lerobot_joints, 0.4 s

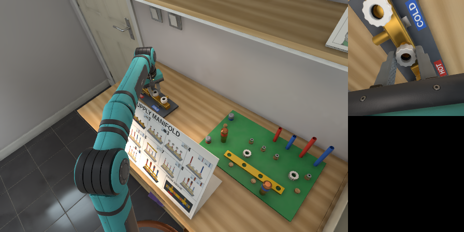R joints -44 17 81 0 81 -31, 613 538 79, 0 0 -100, -97 25 0, 33. Base. Camera 269 -177 833, 32 54 -78, 76 -64 -13
{"j1.pos": -44.3, "j2.pos": 17.2, "j3.pos": 81.5, "j4.pos": -0.2, "j5.pos": 81.2, "j6.pos": -31.3, "grip.pos": 30, "forward.pos": 0.0, "left.pos": 0.0, "turn_left.pos": 0.0}

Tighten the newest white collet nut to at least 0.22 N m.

{"j1.pos": -44.2, "j2.pos": 17.3, "j3.pos": 81.5, "j4.pos": -0.1, "j5.pos": 81.2, "j6.pos": 24.9, "grip.pos": 22, "forward.pos": 0.0, "left.pos": 0.0, "turn_left.pos": 0.0}
